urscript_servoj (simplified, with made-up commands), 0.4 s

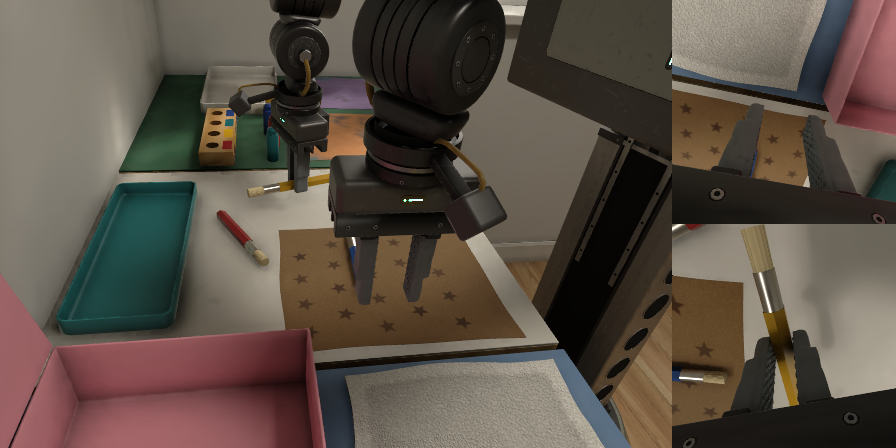R joints 104 23 -121 106 -62 6 -12, 503 -192 67, -1 0 -100, 4 -100 0, 16. L joints 111 19 -115 94 -71 19 57, 554 166 160, 0 0 -100, 96 -29 0, 34. Torso joints 680. Base. Camera 741 424 441, -37 -73 -57, -91 42 6
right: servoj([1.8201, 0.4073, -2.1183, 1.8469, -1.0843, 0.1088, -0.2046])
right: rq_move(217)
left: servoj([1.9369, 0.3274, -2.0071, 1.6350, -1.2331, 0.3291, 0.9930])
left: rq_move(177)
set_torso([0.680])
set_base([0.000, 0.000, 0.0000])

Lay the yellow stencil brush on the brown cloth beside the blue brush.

right: servoj([1.8306, 0.2036, -2.1104, 1.8664, -1.0363, 0.1188, -0.5520])
right: rq_move(233)
left: servoj([1.9379, 0.3267, -2.0072, 1.6325, -1.2337, 0.3312, 0.9912])
set_torso([0.679])
set_base([0.000, 0.000, -0.0001])
